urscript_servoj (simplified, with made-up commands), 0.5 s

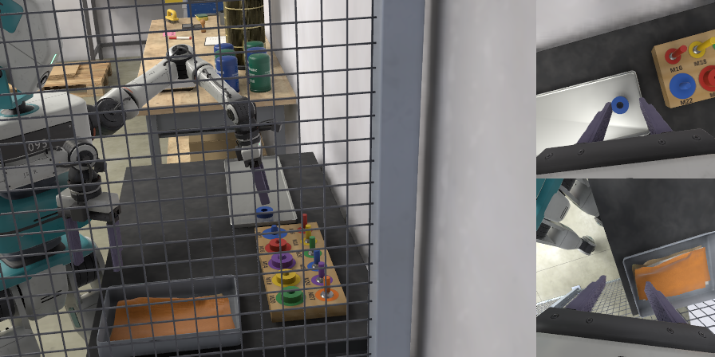R joints 100 18 -89 97 100 -93 -39, 420 -25 988, 0 0 -100, 88 47 0, 90. L joints 31 111 -45 113 92 -66 59, 335 551 927, 14 15 -98, 73 -68 0, 63. Torso joints 351. Base. Camera 1691 -634 1756, -69 61 -40, 68 73 -5
right: servoj([1.7394, 0.3116, -1.5452, 1.6941, 1.7432, -1.6237, -0.6728])
right: rq_move(76)
left: servoj([0.5456, 1.9333, -0.7818, 1.9779, 1.6009, -1.1549, 1.0344])
left: rq_move(129)
set_torso([0.351])
set_base([0.000, 0.000, 0.0000])

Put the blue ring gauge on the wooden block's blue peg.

left: servoj([0.5173, 1.9289, -0.9196, 1.9762, 1.5323, -1.0068, 1.0714])
set_base([0.000, 0.000, 0.0001])
